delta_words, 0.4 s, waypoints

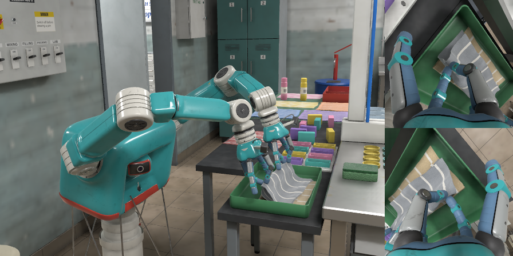R 184 439 1121, 32 94 -14, -86 35 37, 0, tips 0 -12 121, 79 0 120, 0 2 119, -79 0 120. L 288 437 1304, 32 94 -14, 85 -35 -39, 0, tips 0 11 125, 79 0 120, 0 -2 126, -81 0 119. Base. Camera 509, -1 24 97, 100 3 0

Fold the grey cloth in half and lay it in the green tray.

R left 2 down 1 away 1 tipleft 1 open 1t500502499i500500500m500499500r499500500 L left 3 down 1 away 1 tipaway 0 open 1t500491495i501500500m500512494r500500500 B500500500
